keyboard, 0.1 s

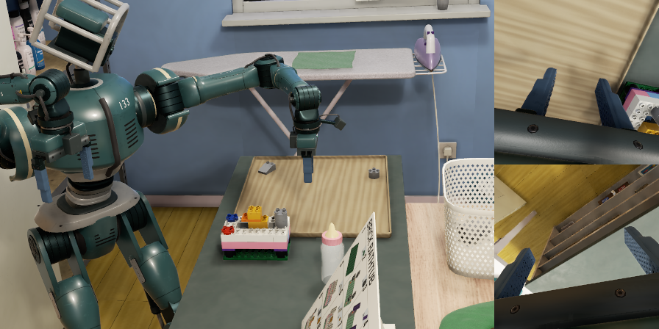R -413 619 1383, 0 100 -1, 52 0 85, 110. L 103 812 1784, -1 100 0, -14 0 -99, 49. Base. Camera 945, -3 40 92, 100 7 0

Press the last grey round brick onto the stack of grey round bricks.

L> d19 f4 w19
